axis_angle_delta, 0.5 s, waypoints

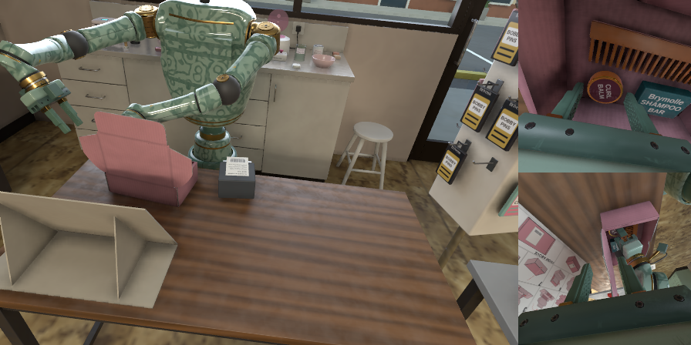R 619 -166 231, -4 57 -82, -100 -7 0, 40. L 563 -25 33, 24 1 -97, -6 100 -1, 65. Base. Camera 1264 559 686, -80 -20 -57, -29 95 8

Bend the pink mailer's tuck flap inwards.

right position: 0.0 0.0 0.0
left position: -1.4 0.9 8.0; rotation: -0.48 -0.61 -0.63 3.7; gripper: 6.1
base: 0.0 0.0 0.0
